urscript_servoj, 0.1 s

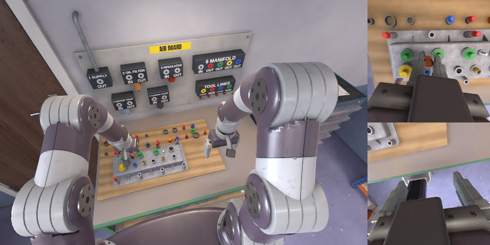R joints 10 2 26 121 0 31 -10, 338 -238 251, 0 0 -100, 0 -100 0, 94. L joints -8 37 23 99 2 5 -4, 499 123 130, 27 -4 -96, -18 -98 -1, 20. Torso joints 782. Base. Camera 18 -18 854, 63 -15 -76, -23 -97 0
servoj([0.1748, 0.0369, 0.4508, 2.1069, -0.0006, 0.5483, -0.1744]) # right
rq_move(0) # right
servoj([-0.1473, 0.6384, 0.3967, 1.7309, 0.0328, 0.0925, -0.0630]) # left
rq_move(202) # left
set_torso([0.782])
set_base([0.000, 0.000, 0.0000])

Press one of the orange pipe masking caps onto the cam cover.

servoj([0.1750, 0.0371, 0.4508, 2.1069, 0.0006, 0.5476, -0.1756]) # right
servoj([-0.2387, 0.5761, 0.4471, 1.8058, 0.1211, 0.0399, -0.1283]) # left
rq_move(254) # left
